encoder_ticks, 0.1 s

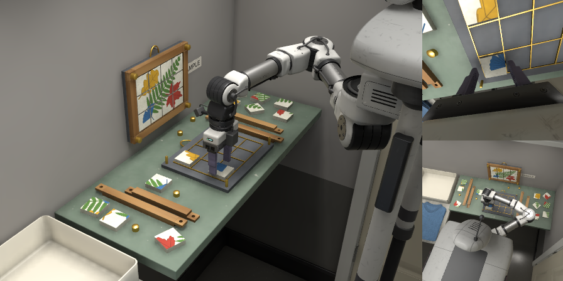R joints 51 96 -88 132 -84 87 -103, 584 97 49, 0 0 -100, 8 -100 0, 66. Torso joints 615. Base. Camera -57 1033 827, 50 -69 -53, -81 -59 2
2624,3144,1046,3547,1094,3038,871,66,615,0,0,2048

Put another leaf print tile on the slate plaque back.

2555,3156,1057,3504,1113,3045,898,66,615,0,0,2048
